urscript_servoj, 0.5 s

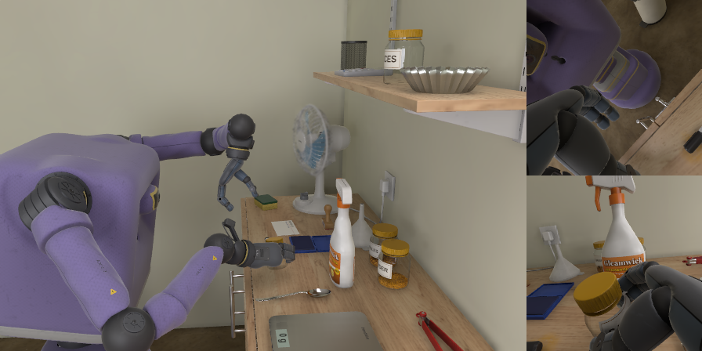R joints 50 40 -56 117 16 -50 100, 567 -87 71, 28 72 -64, 96 -23 15, 45, tips 18 9 106, 26 70 107, 7 70 107. L joints 101 15 -72 91 104 -101 -108, 482 28 196, 45 -22 -87, 89 -2 46, 63, tips 17 -1 106, 26 -80 107, 7 -80 107. Torso joints 260. Camera 472 -1153 597, 6 96 -27, 100 -6 -2
servoj([0.8760, 0.7032, -0.9705, 2.0408, 0.2802, -0.8649, 1.7460]) # right
rq_move(117) # right
set_thumb([0.018, 0.009, 0.106]) # right
set_index([0.026, 0.070, 0.107]) # right
set_middle([0.007, 0.070, 0.107]) # right
servoj([1.7667, 0.2608, -1.2561, 1.5969, 1.8147, -1.7630, -1.8812]) # left
rq_move(60) # left
set_thumb([0.017, -0.001, 0.106]) # left
set_index([0.026, -0.080, 0.107]) # left
set_middle([0.007, -0.080, 0.107]) # left
set_torso([0.260])

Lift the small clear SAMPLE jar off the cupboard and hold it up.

servoj([1.1017, 0.7306, -1.1662, 2.1324, 0.6775, -0.8122, 1.4256]) # right
rq_move(161) # right
set_thumb([0.020, 0.052, 0.092]) # right
set_index([0.026, 0.039, 0.096]) # right
set_middle([0.007, 0.053, 0.103]) # right
servoj([1.9553, 0.1038, -1.5466, 1.4392, 1.9337, -1.8494, -2.6638]) # left
